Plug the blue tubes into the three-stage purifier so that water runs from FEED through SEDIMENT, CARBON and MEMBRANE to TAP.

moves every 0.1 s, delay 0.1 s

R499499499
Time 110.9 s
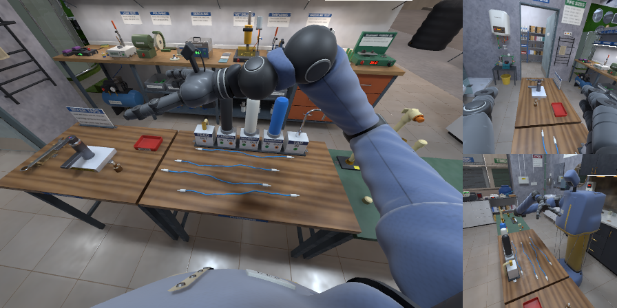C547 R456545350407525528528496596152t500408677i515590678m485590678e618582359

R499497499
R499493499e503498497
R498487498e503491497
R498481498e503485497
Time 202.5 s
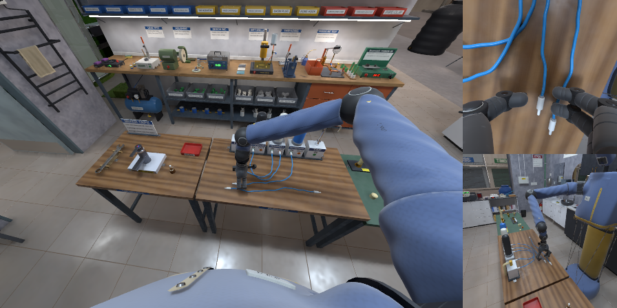C547 R517706384500600500500500400034t500471658i515527660m485528660e607566366

R496513497500506500500t500503500i500495500m500495500
R498512497500503500500t500502500i500495500m500495500
R498510498t500502500i500495500
R499504499t500503500i500495500m500496500
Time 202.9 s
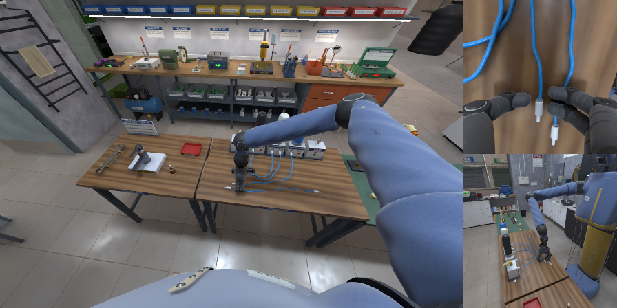C547 R516712384500600500494500400026t500474659i515522660m485523659e606569366

R499502500501500500500t500504500i500495500m500501501
Rt500504500i500495500
Rt500504500i500495500
Rt500504500i500495500
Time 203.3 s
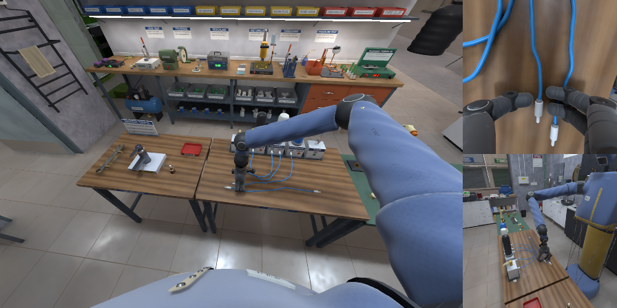C547 R516712384500600500494500400020t500478659i515518660m485524659e606570366

R499501499i500495500
R499500499t500503500i500495500m500501501
Rt500503500i500495500
R499500500t500503500i500495500
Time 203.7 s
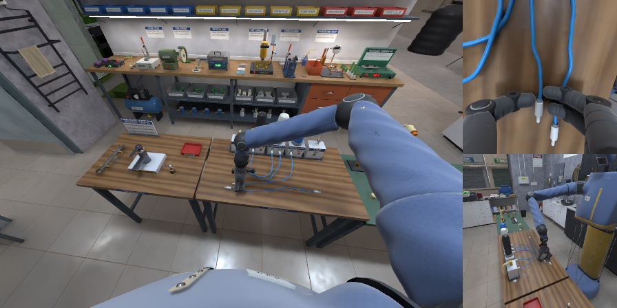C547 R516711384500600500494500400014t500482659i515514660m485524659e606569366

Rt500503500i500494500
Rt500503500i500494499
R499500499t500504500i500494499
Rt500498500i500494499
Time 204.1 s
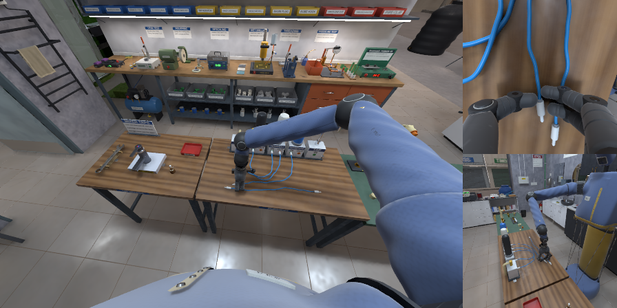C547 R516711384500600500494500400008t500486659i515510661m485524659e606569366

Ri500494499
R499500500t500503498i500496498m500498500
Rt500514492i500491493m500491497
Rt500521486i500485489m500484493
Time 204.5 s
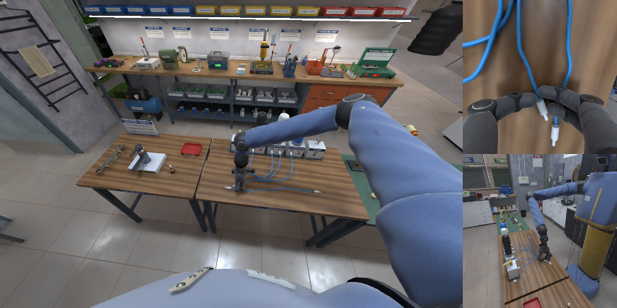C547 R516711384500600500494500400007t500485658i515506660m485524659e606569366

Rt500521485i500483488m500482492
Rt500516488i500486490m500487494
Rt500502496i500500496m500497498
Rt500486502i500517500m500508502
